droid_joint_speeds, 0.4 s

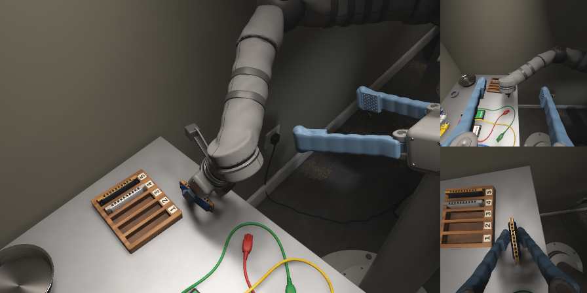R joints 91 4 -108 79 -143 106 91, 606 -26 29, 32 -34 -88, -73 -69 0, 17. L joints 64 59 -15 143 -116 91 -4, 404 144 415, 60 -67 -44, -78 -61 -13, 124. Camera 581 521 805, -4 -66 -75, -100 7 -1

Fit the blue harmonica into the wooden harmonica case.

[0.15, 0.15, 0.04, 0.27, 0.04, -0.19, -0.34, 0.92, 0.00, 0.00, 0.00, 0.00, 0.00, 0.00, 0.00, 0.00]
